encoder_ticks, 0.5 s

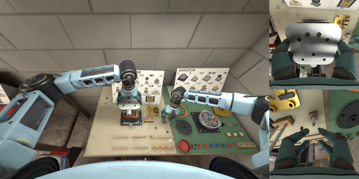R joints 74 55 -108 102 -88 71 -31, 353 -233 903, -33 9 -94, -25 -97 0, 23, tips 19 -20 131, 19 20 131, -19 19 131, -19 -20 131. L joints 79 24 -84 106 -99 95 -9, 405 27 1069, -1 1 -100, 1 -100 -1, 112, tips 19 65 131, 19 -69 129, -19 -68 129, -19 65 131. Torso joints 832. Base. Head 0 52. Camera 131 -3 1526, 62 0 -79, 0 -100 0
2892,2670,814,3205,1050,2852,1700,23,19,-20,131,19,20,131,-19,19,131,-19,-20,131,2943,2320,1097,3252,917,3131,1949,112,19,65,131,19,-69,129,-19,-68,129,-19,65,131,832,0,0,2048,2047,2635

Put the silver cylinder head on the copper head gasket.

2892,2671,814,3205,1050,2851,1700,23,19,-19,131,19,19,131,-19,20,131,-19,-21,131,2932,2313,1086,3249,901,3116,1953,103,19,25,135,19,-8,130,-19,-10,131,-19,8,131,833,0,0,2048,2047,2635
